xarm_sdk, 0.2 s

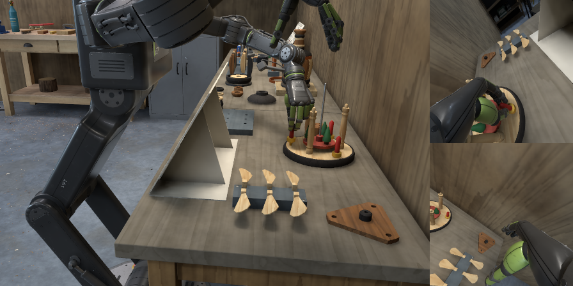R 448 -204 375, 0 0 -100, 100 0 0, 96, tips 15 -12 123, 21 106 124, 4 106 125, -13 107 122, -28 104 102. L 473 133 90, 0 1 -100, -23 97 1, 8, tips 15 -35 125, 24 -57 125, 7 -57 126, -9 -41 63, -21 -39 57. Base. Camera 362 -1007 464, -11 93 -36, 99 12 1
right.set_servo_cartesian([448.0, -203.6, 374.9, -179.9, 0.0, 90.0])
right.set_gripper_position(850)
right.move_thumb(14.9, -12.0, 123.1)
right.move_index(21.1, 105.7, 124.2)
right.move_middle(3.9, 106.3, 125.3)
right.move_ring(-12.5, 106.7, 121.6)
right.move_little(-28.1, 104.4, 102.2)
left.set_servo_cartesian([473.0, 132.7, 89.7, 179.4, 0.3, -166.9])
left.set_gripper_position(67)
left.move_thumb(14.9, -34.6, 124.6)
left.move_index(23.7, -56.9, 125.3)
left.move_middle(6.7, -57.4, 125.5)
left.move_ring(-9.5, -41.0, 63.3)
left.move_little(-20.9, -39.0, 57.4)
base.move(0.0, 0.0, 0.0)

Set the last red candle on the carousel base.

right.set_servo_cartesian([447.9, -203.7, 374.9, -179.9, 0.0, 90.0])
left.set_servo_cartesian([473.2, 132.5, 83.7, 179.5, 0.4, -166.9])
left.set_gripper_position(0)
left.move_thumb(15.0, -38.0, 123.8)
left.move_index(23.3, -55.6, 124.8)
left.move_middle(6.6, -56.1, 125.0)
left.move_ring(-9.5, -41.2, 63.2)
left.move_little(-20.6, -39.0, 57.3)
base.move(0.0, 0.1, 0.0)
